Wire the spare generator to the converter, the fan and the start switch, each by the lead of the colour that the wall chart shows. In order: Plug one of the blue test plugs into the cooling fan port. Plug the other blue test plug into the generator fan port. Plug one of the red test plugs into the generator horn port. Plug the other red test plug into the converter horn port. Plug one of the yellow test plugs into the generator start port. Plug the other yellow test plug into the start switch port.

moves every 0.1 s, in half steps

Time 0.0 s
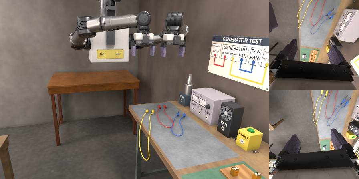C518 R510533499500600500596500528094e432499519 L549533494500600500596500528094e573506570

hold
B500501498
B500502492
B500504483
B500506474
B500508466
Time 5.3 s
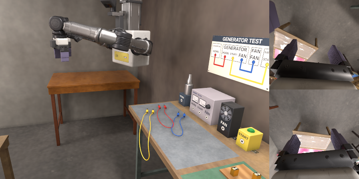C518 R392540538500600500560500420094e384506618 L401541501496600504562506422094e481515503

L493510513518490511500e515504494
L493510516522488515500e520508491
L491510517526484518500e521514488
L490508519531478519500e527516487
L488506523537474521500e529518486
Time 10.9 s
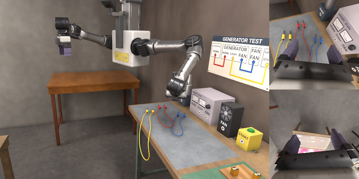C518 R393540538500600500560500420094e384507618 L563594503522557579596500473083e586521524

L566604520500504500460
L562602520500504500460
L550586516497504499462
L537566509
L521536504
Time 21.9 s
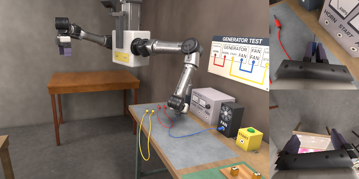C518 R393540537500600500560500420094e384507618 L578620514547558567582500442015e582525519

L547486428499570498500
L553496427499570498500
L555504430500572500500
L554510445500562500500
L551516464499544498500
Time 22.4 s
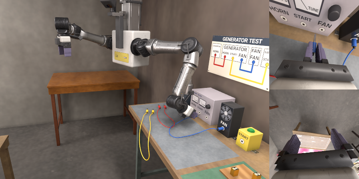C518 R392540538500600500560500420094e384507618 L592620497576557529536500407013e581524518

L539514483499526498500
L519508494500512500500e504504503
Le505500504
L500500500
hold
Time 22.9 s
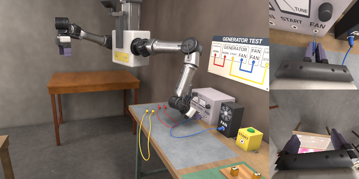C518 R392540538500600500560500420094e384507618 L595621496579557523528500404013e582524519

L501500502499500503500
L503500501498500508500
L504500500497500511500
L504500500496500514500
L505500502497500511500
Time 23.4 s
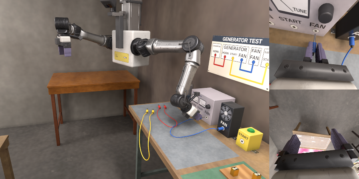C518 R392540538500600500560500420094e384507618 L596622496574563522528500404013e583522521

L508500502
L511500503
L511500503
L511500503
L510500501
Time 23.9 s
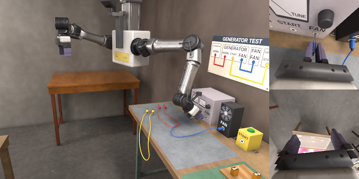C518 R392540538500600500560500420094e384507618 L599622496573565521528500404013e584520522

L508500502
L506500503501500497500
L506500503
hold
hold
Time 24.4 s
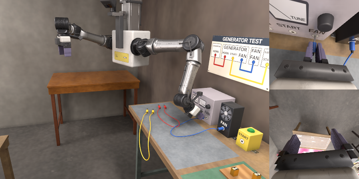C518 R392540538500600500560500420094e384507618 L600622497574564521528500404012e584520522

hold
L503500501503500496500
L508498502502500492500
L511498503501500490500
L514498504501500490500
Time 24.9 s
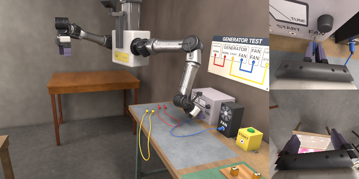C518 R392540538500600500560500420094e384507618 L601622497577560522528499404012e584521521

L516496505502500492500
L519494505503500494500
L522494506
L517496506
L520496507
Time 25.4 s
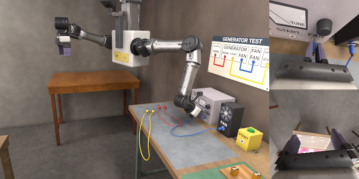C518 R392540537500600500560500420094e384507618 L603621498578559522527500404012e583521521

L525496507
L528496509
L530496508
L533496509
L534496511
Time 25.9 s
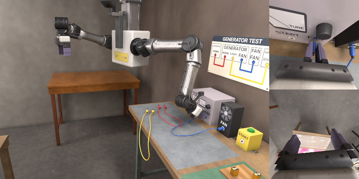C518 R392540537500600500560500420094e384507618 L605621498578559522528500404012e584520521

L527496508
hold
L511498503
L501500502
L498500501
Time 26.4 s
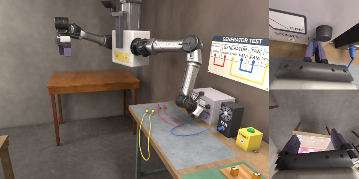C518 R393540537500600500560500420094e384507618 L606621499578558523528500404012e584521521

hold
hold
L501500502500498500516
hold
hold
hold
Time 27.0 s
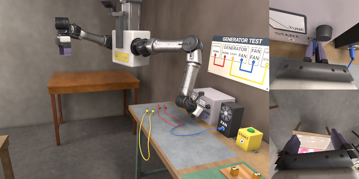C518 R393540537500600500560500420094e384507618 L606621498579558523528500404013e583521521

L498500501
hold
L496498500
L476484506500496500500e511494512
L454468516500488500500
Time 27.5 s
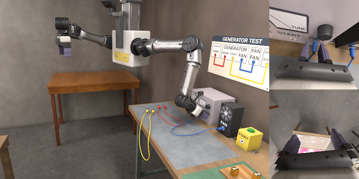C518 R392540538500600500560500420094e384507618 L604620499578558524529500404028e584521522

L439470534500468500500
L433480552500446500500
L428488563502436499500
L426494569502434499500
L428502572500434500500
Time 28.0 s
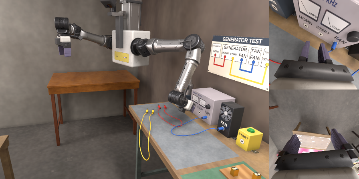C518 R392540538500600500560500420094e384507618 L586615513560557555568500426028e585520523

L426506573500434500500
L426508573500434500500e510502510
L427510571501434502500
L431514569501432502500
L434514562502434499500
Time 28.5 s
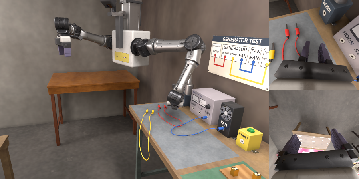C518 R393540538500600500560500420094e384507618 L567617531519558579597500477028e587520525

L442514551502448499500
L454514540500464500500
L474510524
L491504509500494500500
hold
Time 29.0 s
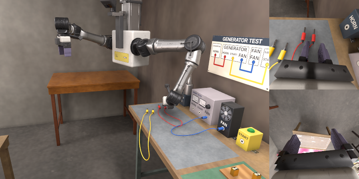C518 R392540538500600500560500420094e384507618 L557620540497557582600499504028e588520525

hold
L499500519
L498504538
L500512548498498501500
L499520547
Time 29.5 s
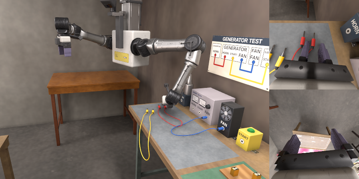C518 R392540538500600500560500420094e384507618 L557621547496558582600500505028e588520525

L498528533
L497532520
L499530510
L499522503
L502512499
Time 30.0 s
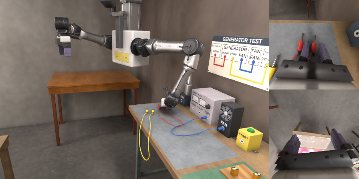C518 R392540538500600500560500420094e384507618 L556628552496558582600500505028e585524521

hold
hold
L500502500500500500472
hold
hold
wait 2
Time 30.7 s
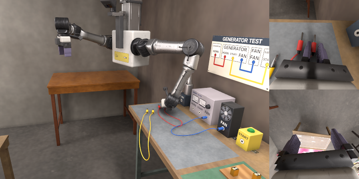C518 R393541537500600500560500420094e384507618 L557628552495557582600500506015e584525521

hold
hold
hold
L504488495498506501500e511492512
L512464489498518501500e520478523
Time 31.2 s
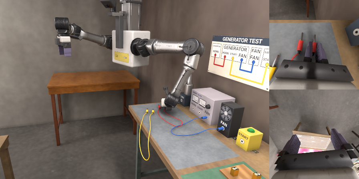C518 R392541538500600500560500420094e384507618 L557627551498558581600500502013e585524522

L524454477500538500500e515476519
L536460466502558499500
L543474458502572499500
L548484455502576499500
L553492452500576500500
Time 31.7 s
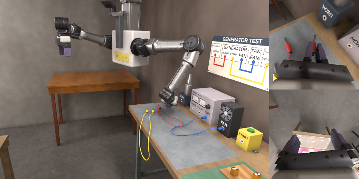C518 R392540538500600500560500420094e384507618 L568619541542558570585501448013e586521523

L556498448499578498500
L555502451499578498500
L553508456500576500500e494502494
L552512466500568500500e500506500
L551514476500550500500e501504502
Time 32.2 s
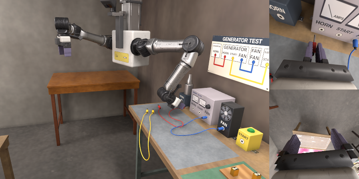C518 R392540538500600500560500420094e384507618 L582620530576558530537500407013e584521521

L539512487500530500500e500498500
Le496500497
hold
L500500500
hold
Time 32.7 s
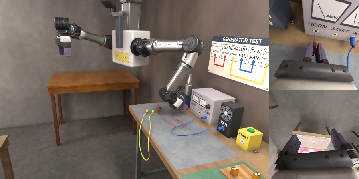C518 R392540538500600500560500420094e384507618 L585621529578558523529500404013e584521521

L505500502
L513498502
L518498504
L519500505
L522500506
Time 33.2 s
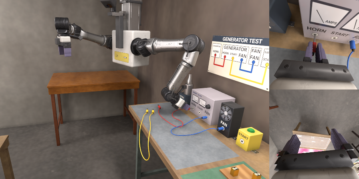C518 R393540538500600500560500420094e384507618 L589621530578558523529500404013e585519522

L525498509
L528498509
L527496508
L525496509501500497500
L525496507
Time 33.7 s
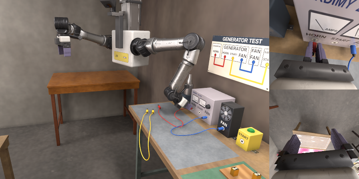C518 R392540537500600500560500420094e384507618 L593621531577559523528500404013e585517524

L527494508
L530494508
L533494509
L535494510
L538494511
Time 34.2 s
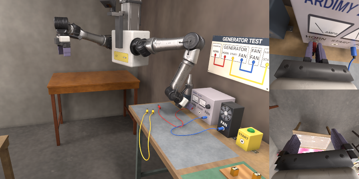C518 R392540537500600500560500420094e384507618 L595621532577559523528500404013e586516524

hold
L521496504
L505498502
L500500500
L500500500
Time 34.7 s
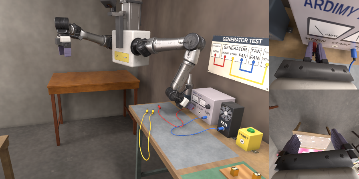C518 R393540537500600500560500420094e384507618 L596621532578558523528500404013e586517524

hold
hold
hold
L500500500500500500515
hold
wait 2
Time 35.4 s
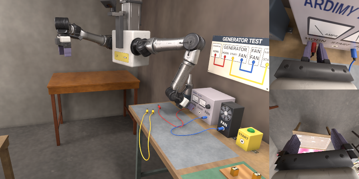C518 R393540538500600500560500420094e384507618 L596621532578558523528500404025e585517523

hold
hold
L484490500500496500500
L458472498500490500500
L436466501500472500500e512492514
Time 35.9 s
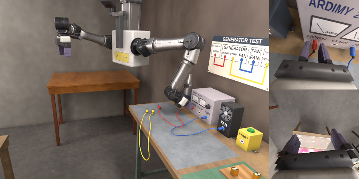C518 R393541538500600500560500420094e384507618 L592619532577558526532500405028e586516524

L426474507499446498500
L418486514500430500500
L413496517500424500500
L412502519500422500500
L411508518500422500500
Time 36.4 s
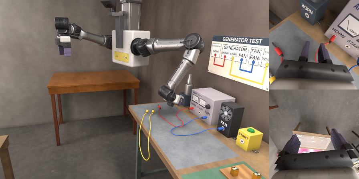C518 R392540538500600500560500420094e384507618 L570615535550558564579499439028e586519524

L413512517500422500500e497520495
L417516515500422500500e502516499
L423518511500430500500e502512499
L435518507501444502500e498514497
L455514505501464502500
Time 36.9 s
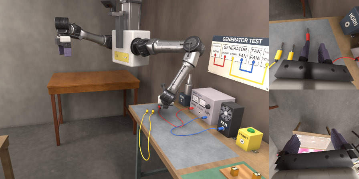C518 R393541538500600500560500420094e384507618 L550619539502558582600499497028e586523523

L479508503500484500500
hold
hold
hold
L499500519500498500500
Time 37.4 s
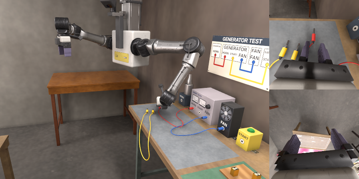C518 R392540538500600500560500420094e384507618 L547620539496558582600500505028e585524522

L496502539500496500500
L496510550500494500500
L498520549501492502500
L498528538
L498532522
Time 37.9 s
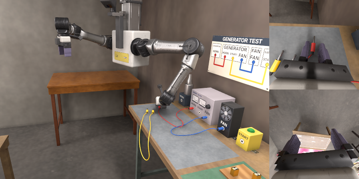C518 R393541538500600500560500420094e384507618 L546625551492557582600500509028e585524522

L499530510
L500522504
L500512500
hold
hold
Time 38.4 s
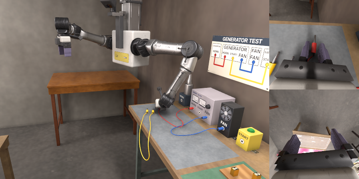C518 R393540538500600500560500420094e384507618 L546628551492557582600500509028e582527519

L502502499498498501472
hold
hold
hold
hold
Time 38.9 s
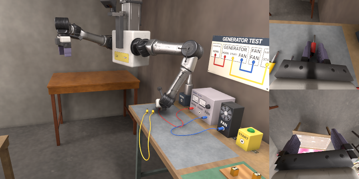C518 R393541537500600500560500420094e384507618 L547628551491557582599500510017e583527519

hold
hold
hold
L502488503500508500500
L509464509500520500500
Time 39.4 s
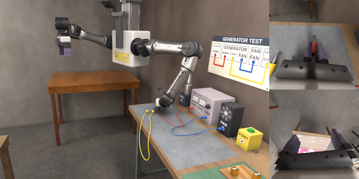C518 R392541538500600500560500420094e384507618 L547627552495557582600500506013e583527520

L523454517500540500500
L535462522499560498500
L541474525499574498500
L547484526502578499500e492510491
L551492526502578499500
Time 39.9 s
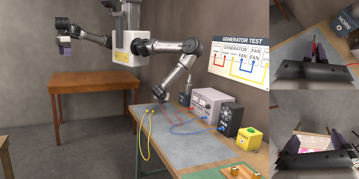C518 R392540537500600500560500420094e384507618 L557619558541557571586500449013e584524521

L554498527499578498500
L555502524499578498500
L553506521500578500500
L550510520500568500500
L547514519500550500500
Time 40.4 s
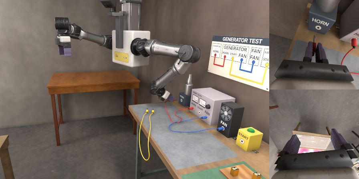C518 R392540538500600500560500420094e384507618 L571620564576558530537499407013e578531515

L537512513502528499500
L520506507502512499500
hold
hold
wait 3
L509500500
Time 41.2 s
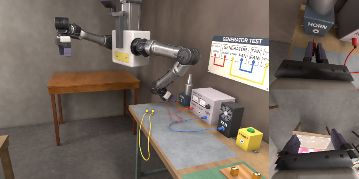C518 R392540538500600500560500420094e384507618 L575621565579557523529500404014e576535514

L518500499
L522498502
L522498506
L524500510
L526500510
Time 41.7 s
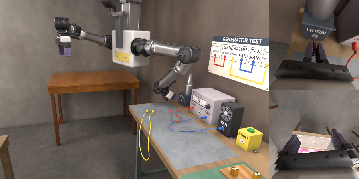C518 R392540538500600500560500420094e384507618 L580621566579557523529500404014e578532515

L526498510
L528494509
L525494509
L523494508
L525496509
